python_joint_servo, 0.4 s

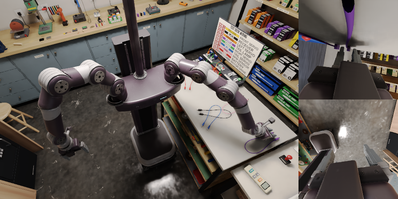R joints 60 27 28 103 0 22 -60, 238 -499 121, 0 0 -100, 0 -100 0, 94. L joints 31 84 12 48 75 -38 137, 535 629 23, 20 82 -54, -97 24 0, 27. Torso joints 774. Base. Camera 711 -175 978, -61 17 -78, 36 93 -8
right.servo_j([1.052, 0.473, 0.482, 1.795, 0.001, 0.392, -1.053])
right.gripper.move(0.094)
left.servo_j([0.542, 1.469, 0.206, 0.835, 1.306, -0.666, 2.397])
left.gripper.move(0.027)
torso.move(0.774)
base.move(0.000, 0.000, 0.000)

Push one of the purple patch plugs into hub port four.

right.servo_j([1.049, 0.473, 0.482, 1.795, -0.002, 0.392, -1.047])
left.servo_j([0.542, 1.507, 0.191, 0.804, 1.316, -0.663, 2.384])
